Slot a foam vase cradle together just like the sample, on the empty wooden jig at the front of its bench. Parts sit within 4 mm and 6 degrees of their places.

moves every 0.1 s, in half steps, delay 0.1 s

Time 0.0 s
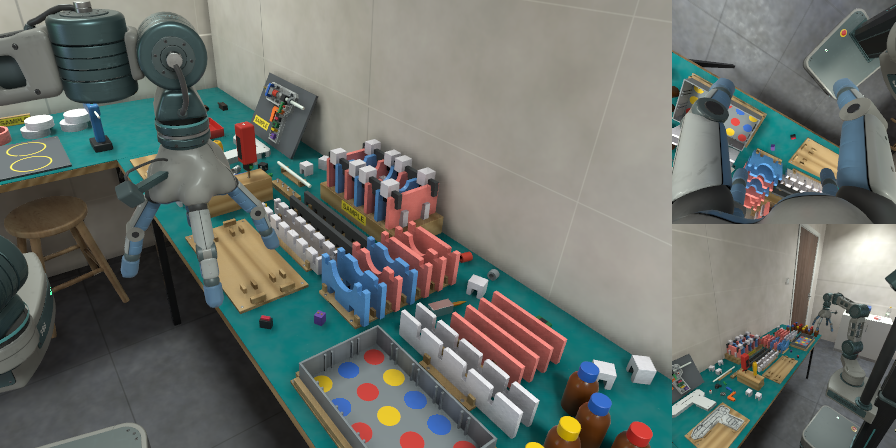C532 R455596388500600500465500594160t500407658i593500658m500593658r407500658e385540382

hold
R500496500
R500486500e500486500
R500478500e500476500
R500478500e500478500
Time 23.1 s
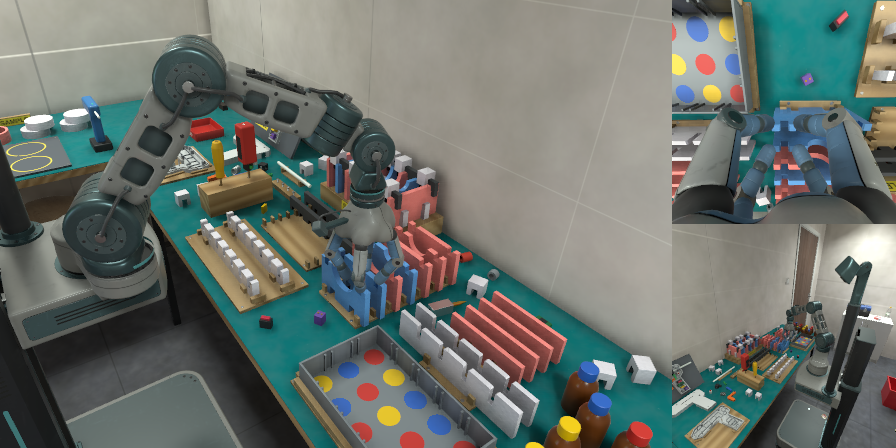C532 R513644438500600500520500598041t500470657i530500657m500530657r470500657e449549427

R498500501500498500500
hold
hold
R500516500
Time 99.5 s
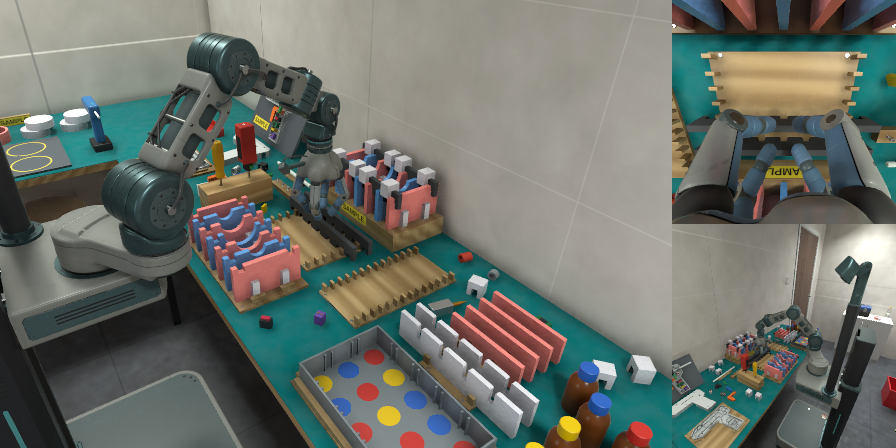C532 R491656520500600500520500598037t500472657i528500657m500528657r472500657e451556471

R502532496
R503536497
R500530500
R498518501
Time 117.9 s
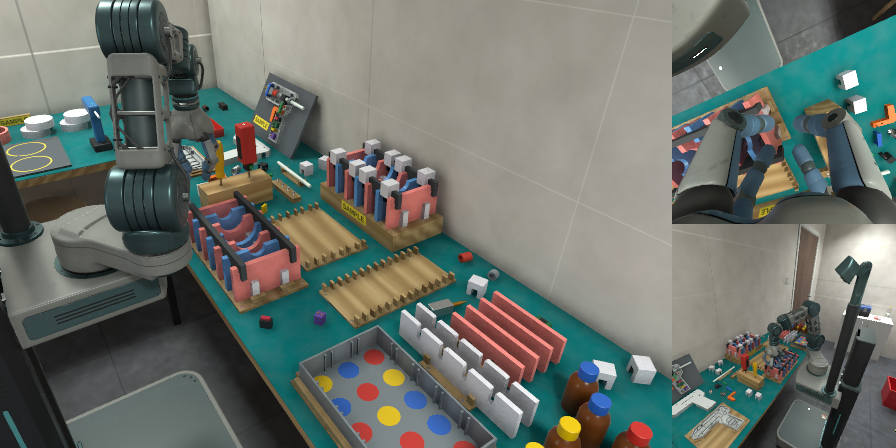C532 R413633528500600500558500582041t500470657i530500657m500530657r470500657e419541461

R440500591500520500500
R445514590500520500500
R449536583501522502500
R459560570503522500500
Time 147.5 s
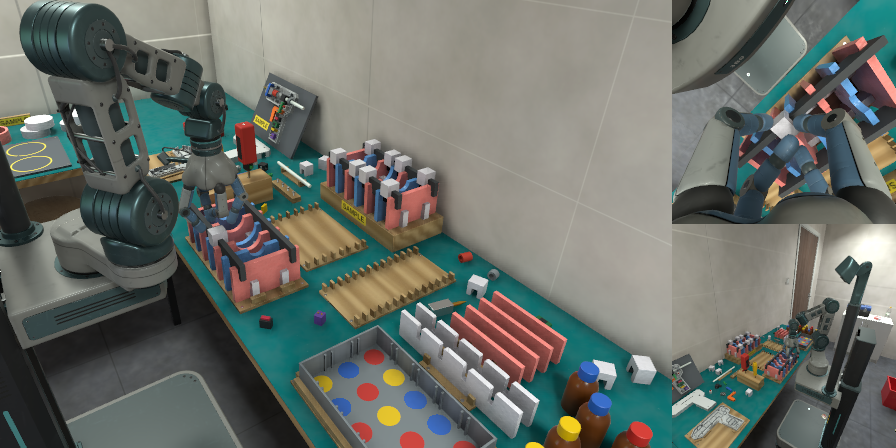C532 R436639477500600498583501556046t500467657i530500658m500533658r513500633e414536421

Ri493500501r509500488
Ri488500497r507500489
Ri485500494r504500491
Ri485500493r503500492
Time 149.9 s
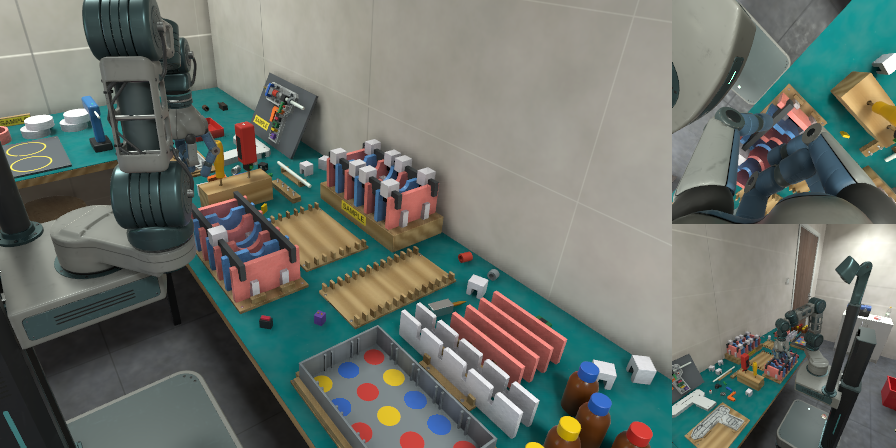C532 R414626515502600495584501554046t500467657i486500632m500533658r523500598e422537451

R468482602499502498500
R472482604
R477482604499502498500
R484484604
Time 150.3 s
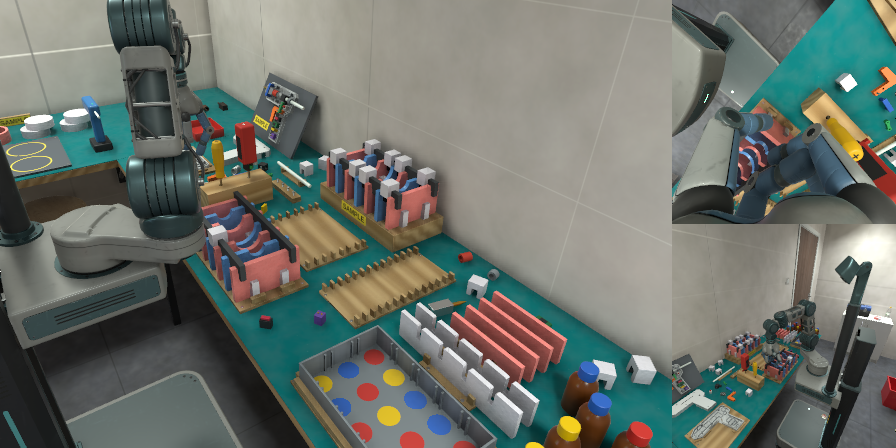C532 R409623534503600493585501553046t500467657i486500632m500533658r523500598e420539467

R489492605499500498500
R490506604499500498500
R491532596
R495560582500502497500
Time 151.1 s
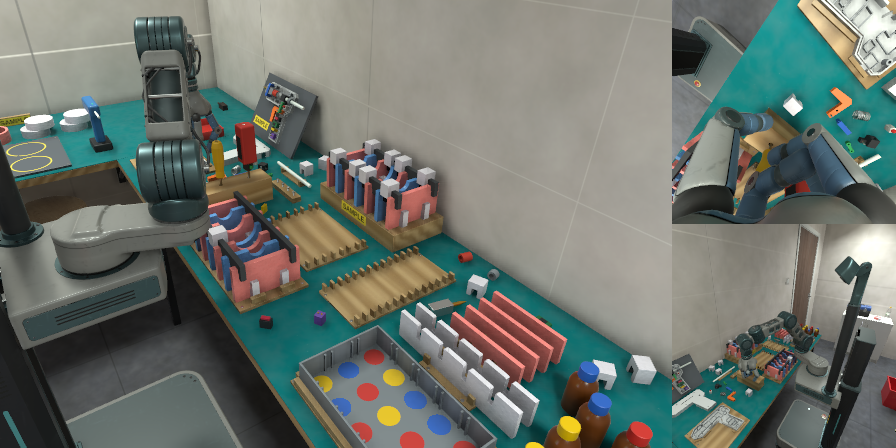C532 R405640569505599490585501552046t500467657i486500632m500533658r523500598e414554506

R499594506500502500500
R500572500
R502542499502500499500
R502518499
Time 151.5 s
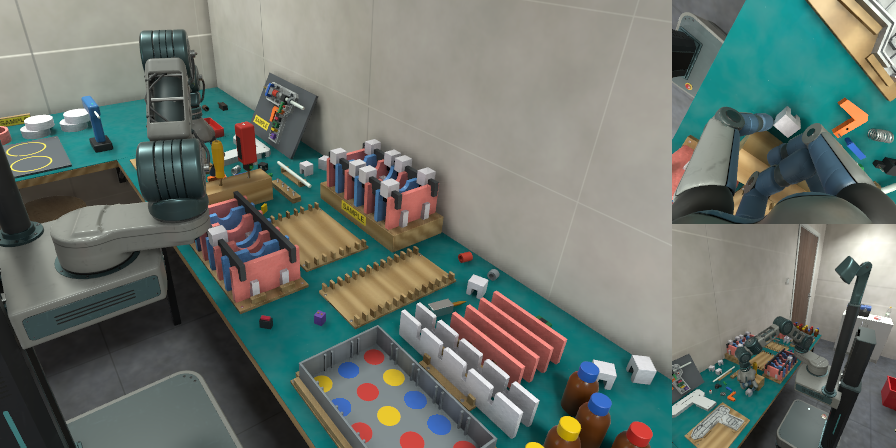C532 R405658570506599489586501551046t500467657i486500632m500533658r523500598e413562513

hold
hold
hold
R502516499i498500499
R504532499
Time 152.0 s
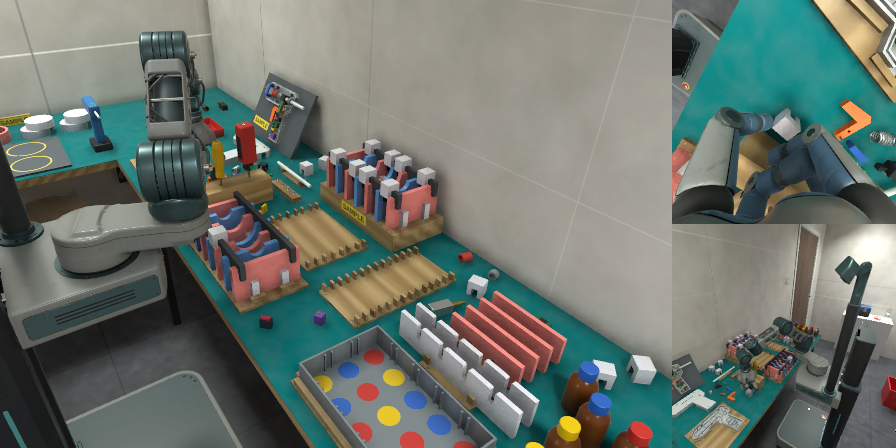C532 R405659570506599490586500551046t500467657i486500632m500533658r523500597e413562514

R503536500
R501530502i498500498
R500520500
R500510500
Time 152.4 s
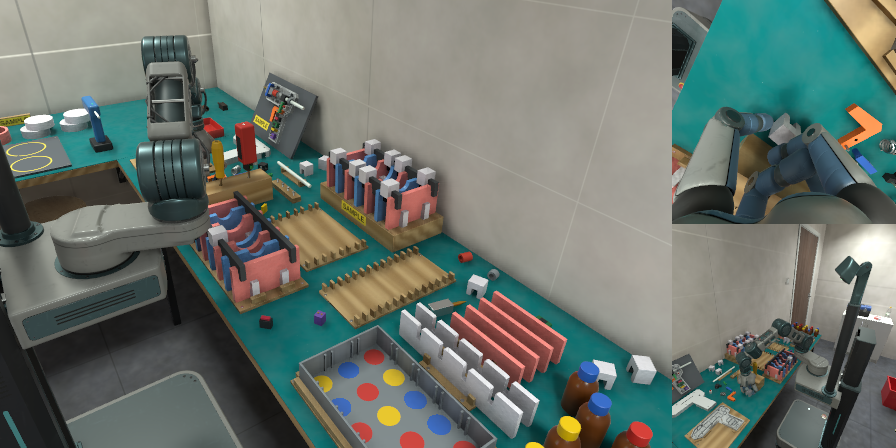C532 R406666570507599489586500551046t500467657i487500632m500533658r523500598e413566516

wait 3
Rt500501500m500499500
hold
hold
Rt500501500m500499500
hold
Rt500501500m500499500
Rt500501500
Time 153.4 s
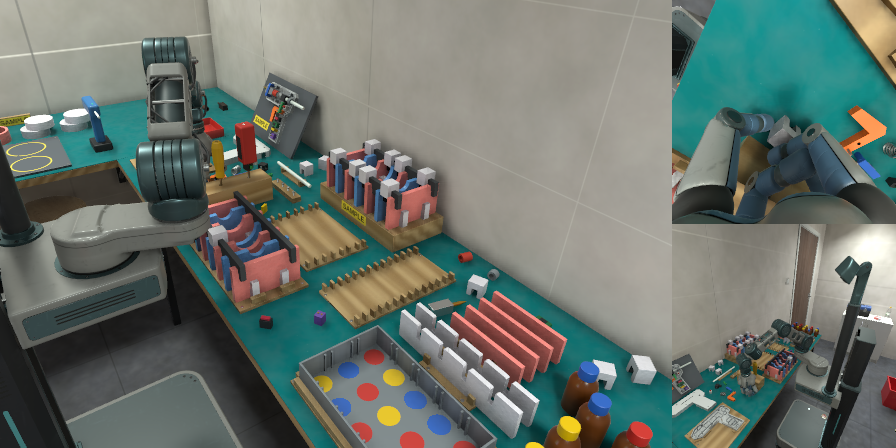C532 R406667570506599490586500551043t500469657i487500632m500531658r523500598e413566516

Rm500499500
Rt500501500
Rt500501500m500499500
hold
Rt500501500m500499500
Rt500501500
Rm500499500
Rt500501500
Rt500501500m500499500
hold
Rt500501500m500499500
Rt500501500
Rt500501500m500499500
Rt500501500m500499500
Rt500501500
Rt500501500m500499500
Rt500501500m500499500
Rt500501500
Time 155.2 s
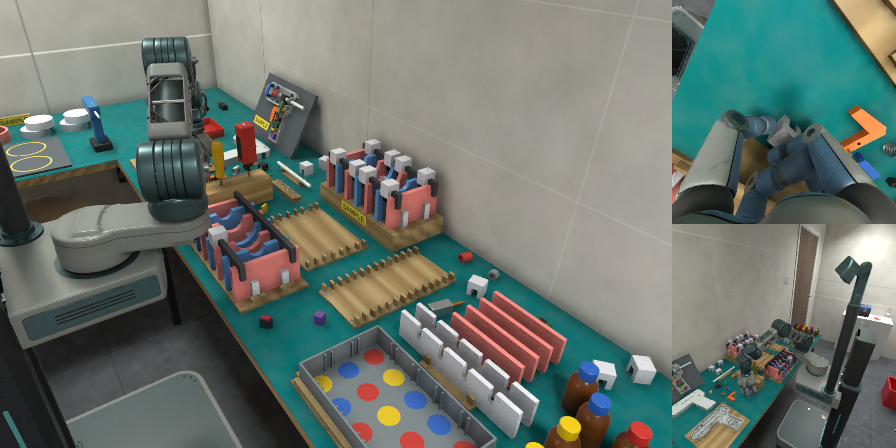C532 R406667570506599490586500551035t500474657i487500632m500527657r523500598e413566516

Rt500501500m500499500
Rt500501500m500499500
R500496500t500501500
R500476500t500501500m500499500
R500450500t500501500
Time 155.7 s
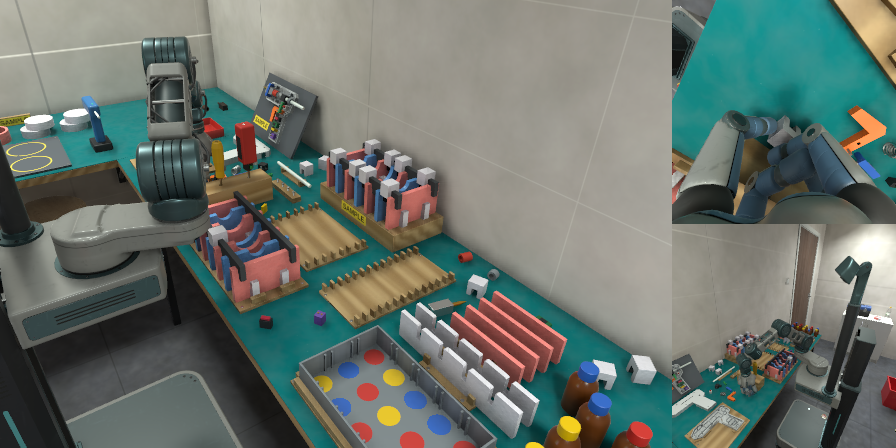C532 R406667570506599490586500551033t500475657i487500632m500527658r523500598e413566516

R500422497e505472475
R501406494t500501500e503468469
R501398489
R499398483m500499500
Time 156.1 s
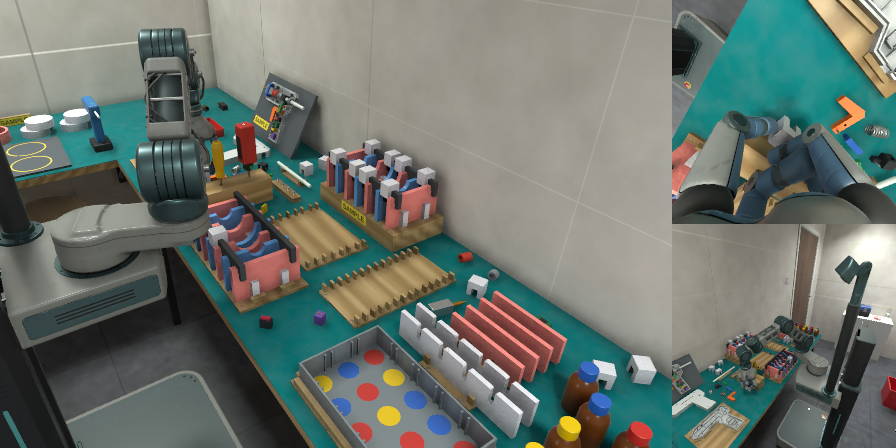C532 R406652570506599490586500551032t500475657i487500632m500527658r523500598e413560511

R499402470498498501500t500501500
R501408455
R502426433
R501448416499498498500t500501500m500499500
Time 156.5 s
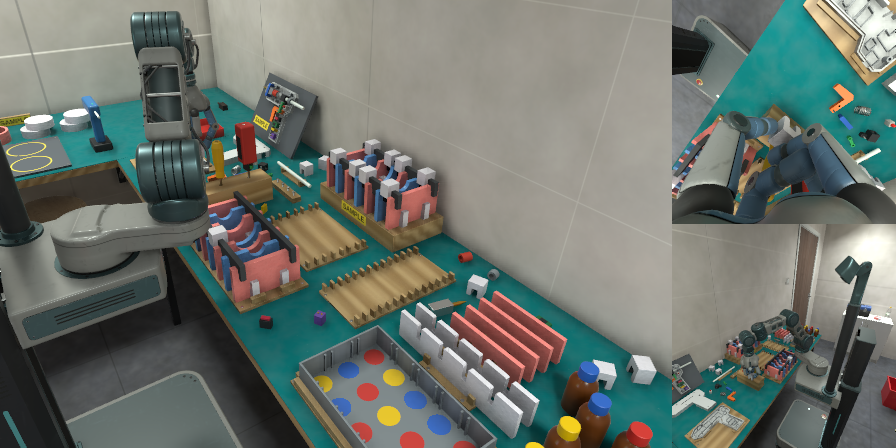C532 R406631564506599490585500552032t500476658i487500632m500527658r523500598e415550501

R501478403
R504502398
R508516397t500501500
R514518398m500499500
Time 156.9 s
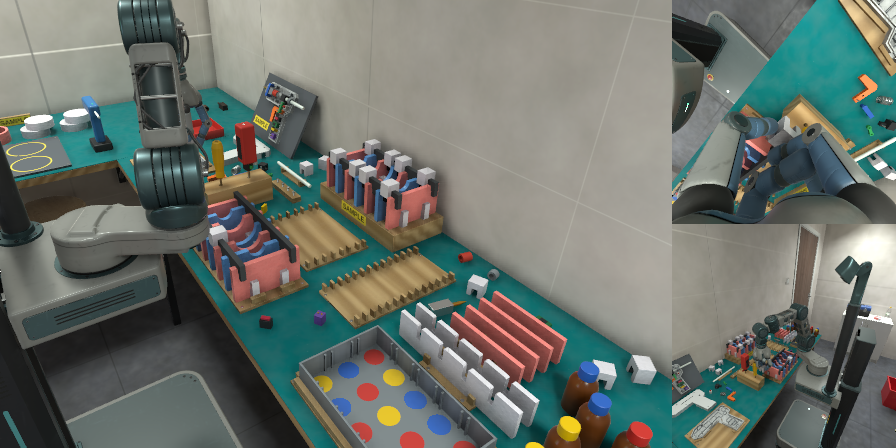C532 R406625544507599490585499553032t500476658i487500632m500527658r523500598e417543482

R520518398498498501500
R527518400t500501500
R535520404
R542520406
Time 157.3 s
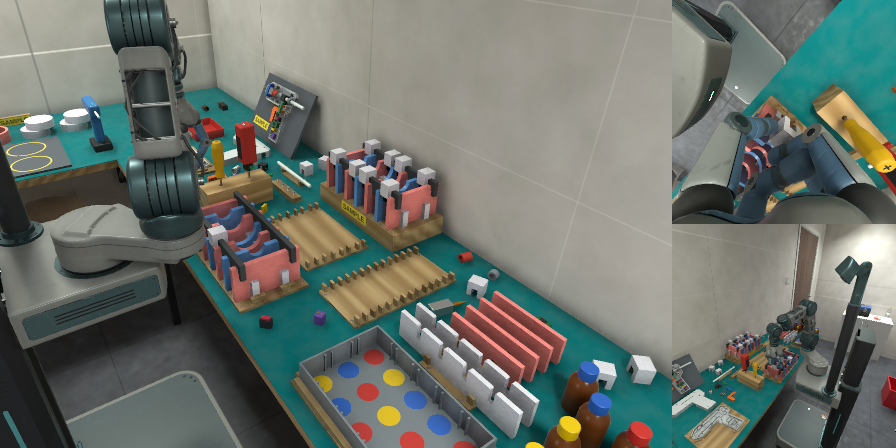C532 R410629522507599491584500554032t500476658i487500632m500527658r523500598e420538463

R547518409497498500500e501494416
R551516411e496496420
R554518411
R555518416
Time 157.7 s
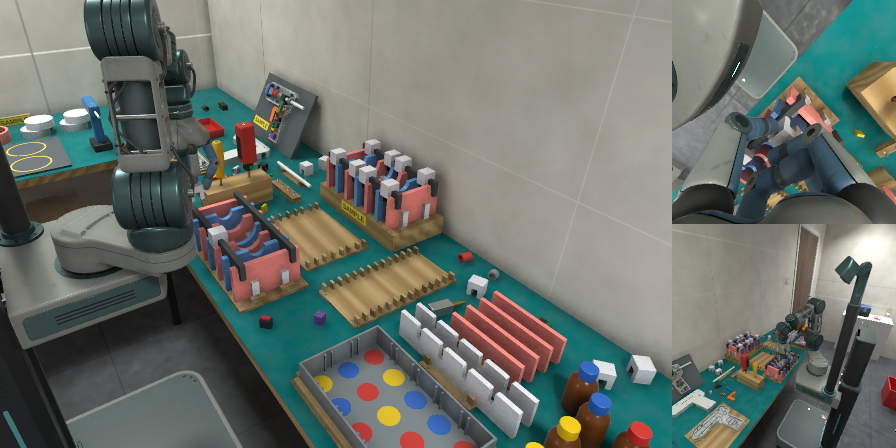C532 R421633500507599490584500555031t500477658i487500632m500527658r523500598e421536441

R545518432500500500500
R530520449
R517516473
R508508491
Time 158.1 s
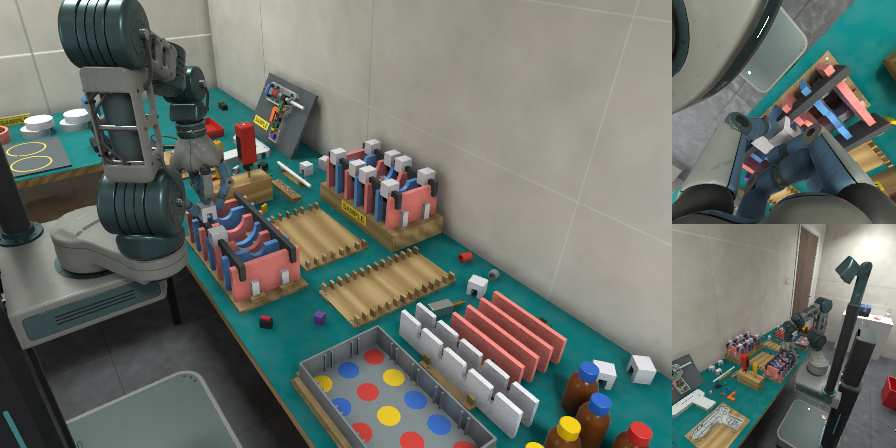C532 R429637488506599490584500555031t500477658i487500632m500527658r523500598e420536432

hold
hold
hold
hold
hold
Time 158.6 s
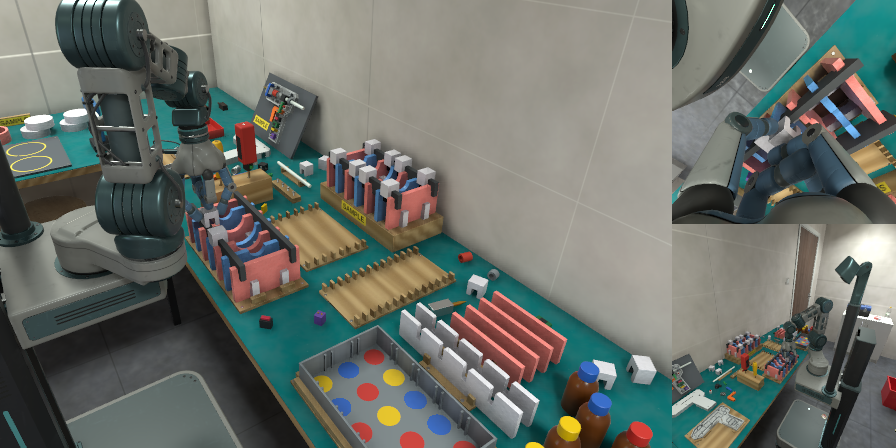C532 R430638486507599490584500555031t500477658i487500632m500527658r523500598e420536432

R496512501502498499500
R496524501
R497526500502500499500
R500522500
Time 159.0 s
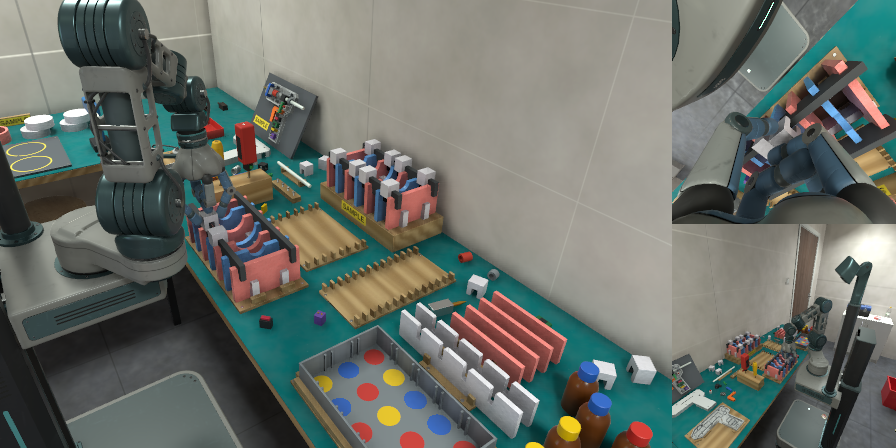C532 R430641487507599491583499555031t500477658i487500632m500527658r523500598e420536433

R500520500
R500520500
R500512500
R500504500
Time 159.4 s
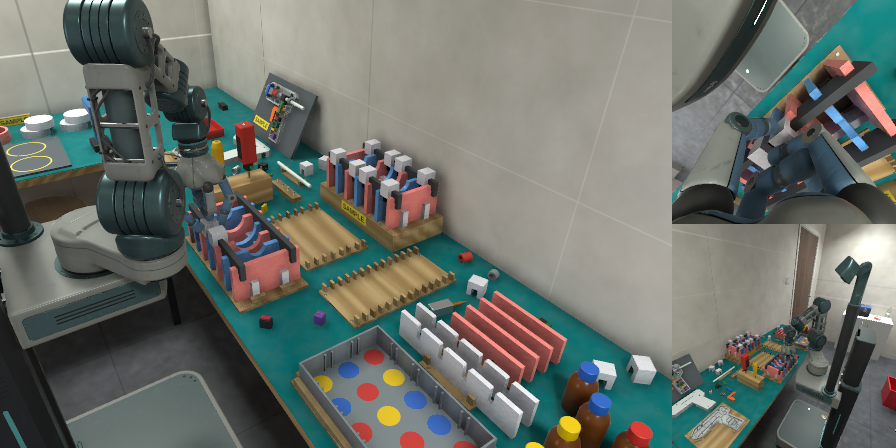C532 R430646487508599491584499555031t500477658i487500632m500527658r523500598e420536436

hold
hold
Rt500499500m500501500
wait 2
Rt500499500m500501500
Rm500501500
Rt500499500
Rt500499500m500501500
Rt500499500m500501500
Rt500499500
Rt500499499
Rm500501499
Rt500499499
Rt500496500i497500497m500501499
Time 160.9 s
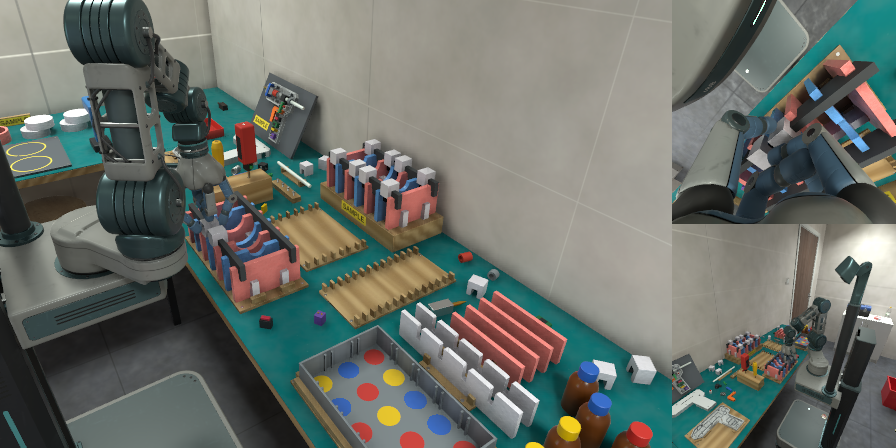C532 R430646487508599491584499555037t500474657i487500632m500529658r523500598e420536436

hold
hold
hold
R500496500
R500480500
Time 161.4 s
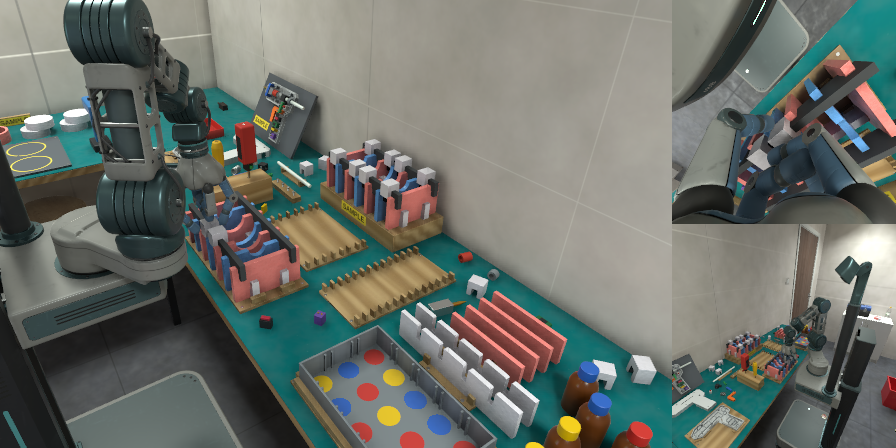C532 R430646487508599491584499555041t500470657i486500632m500530657r523500597e420536436

R500462500
R499458498
R500466500
R500480500
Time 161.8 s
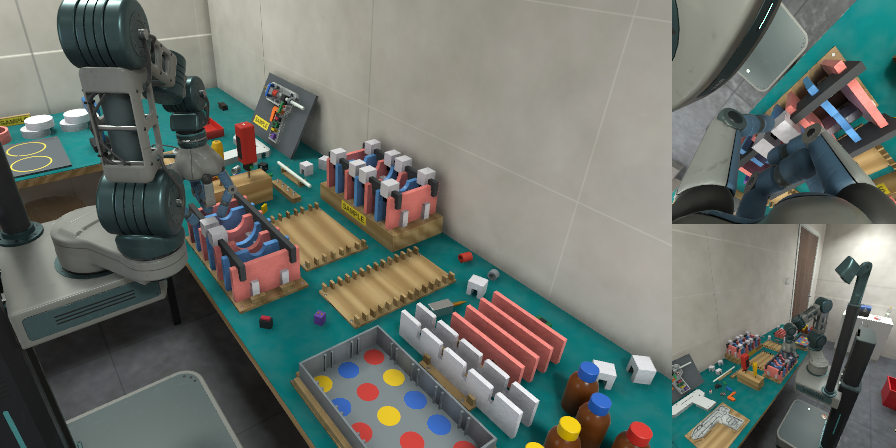C532 R430639486508599491584499555041t500470657i486500632m500530657r523500597e420536432

R500494500
hold
hold
B501500503
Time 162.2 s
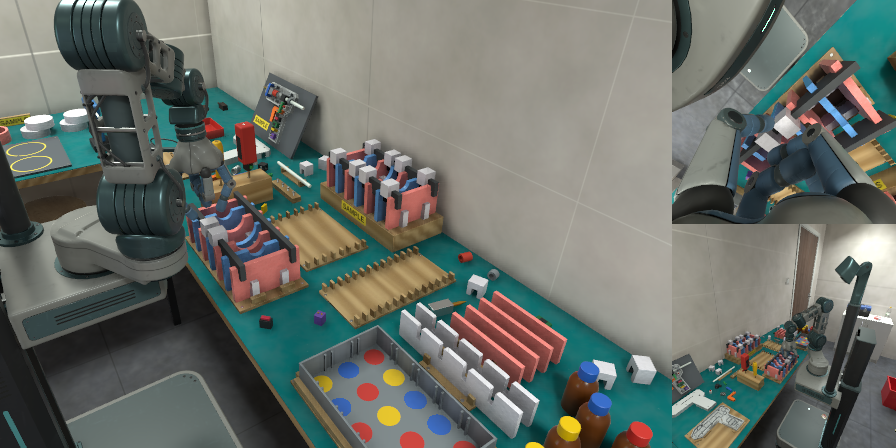C532 R430637487508599491584499555041t500470657i486500632m500530657r523500597e420536430

B502500513
B504500529
B507500544
R498500501 B509500554
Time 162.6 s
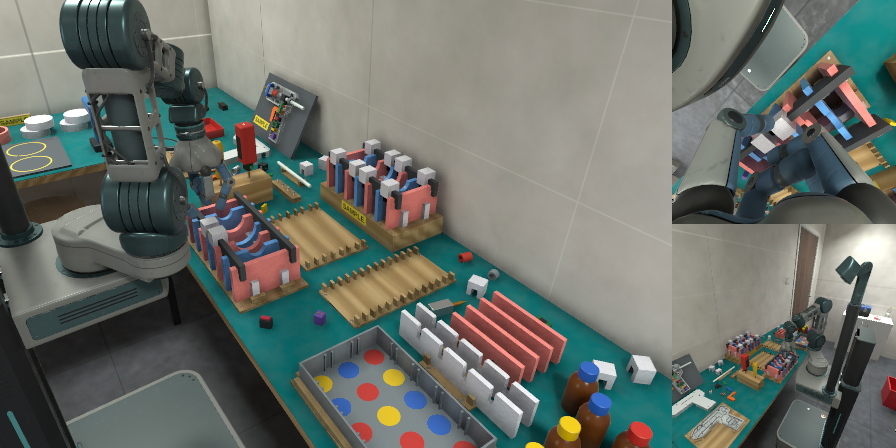C532 R429637489508599491581499558041t500470657i486500632m500530657r523500597e421536433

B510501562
B510501568
B511501570
B511501569
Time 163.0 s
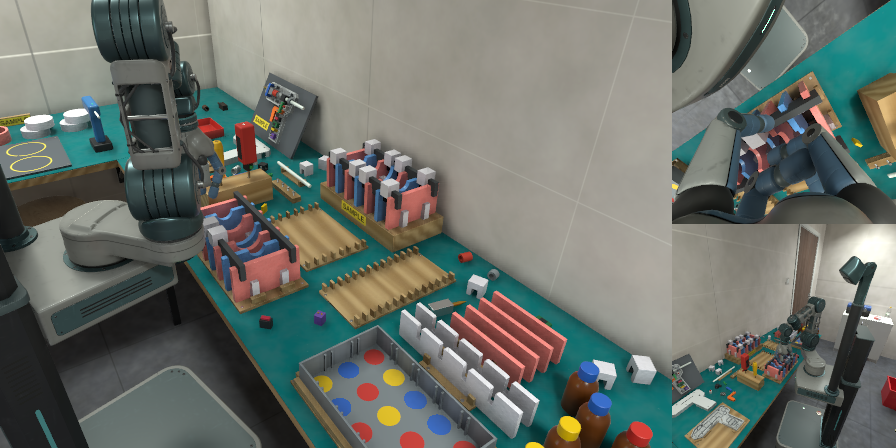C532 R422637502509599493569499573041t500470657i486500632m500530657r523500597e426536445

B510501566
B509501559
B508501549
B506500538
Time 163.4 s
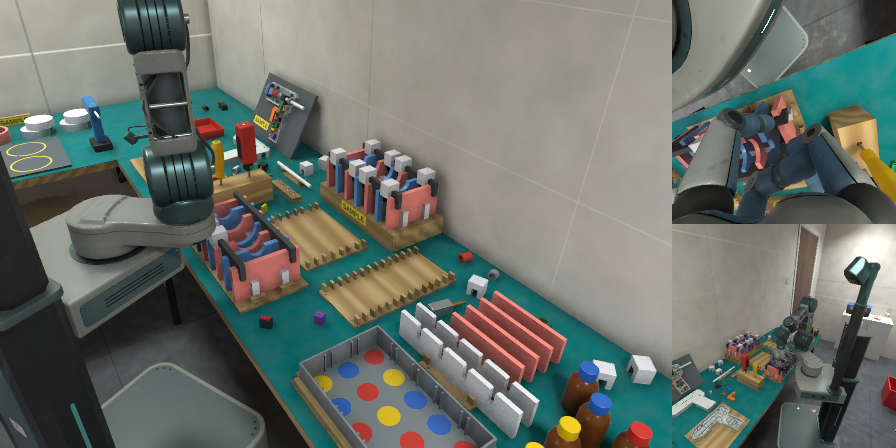C532 R412637514511599495552499585041t500470657i486500632m500530657r523500597e428536460

B504500524
B502500511
R503500500
hold
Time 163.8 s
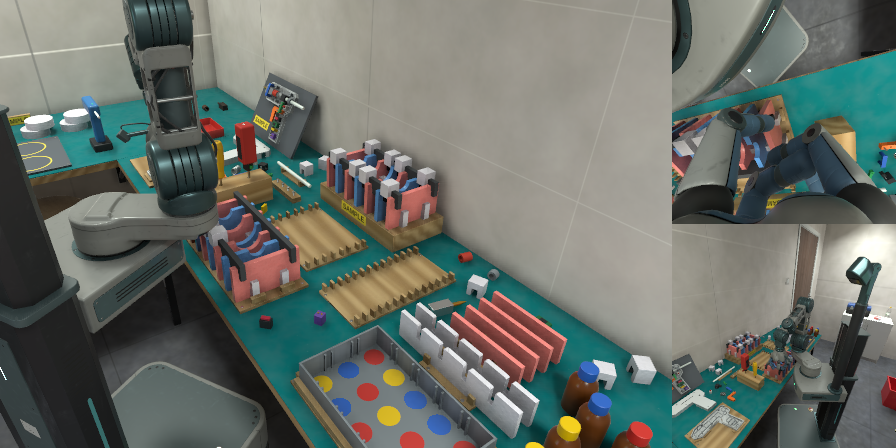C532 R408637519511599496545499589041t500470657i486500632m500530657r523500597e428536465

hold
hold
Rt500498500m500502500
hold
Rt500498500m500502500
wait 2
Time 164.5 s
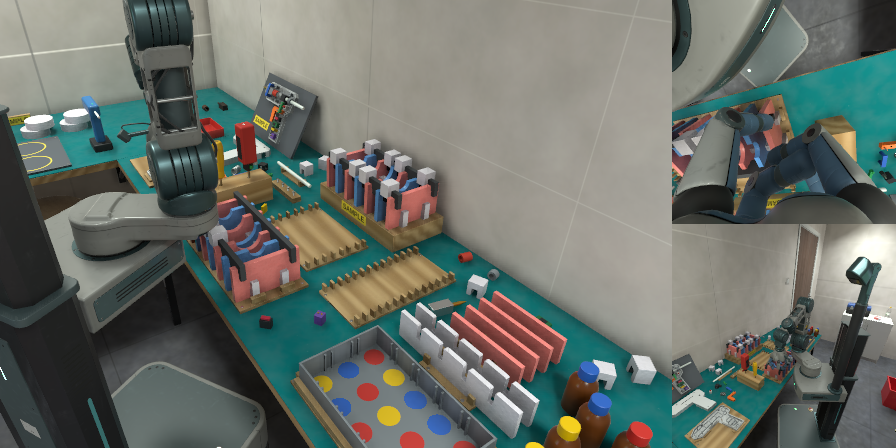C532 R408637519511599496545499589046t500467657i486500632m500532658r523500597e428536465

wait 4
R530492514498492501500
R560488528500482503500
R582494539500476503500
R591502544500474503500
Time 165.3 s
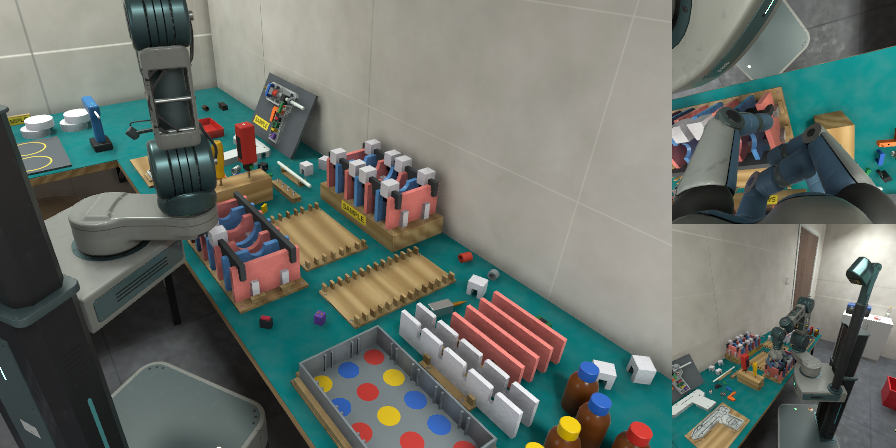C532 R414636522510599496540500592046t500467657i486500632m500532658r523500597e428536465

R596508547497474503500
R598510549498472501500
R596508550500472503500
R593508553501472502500
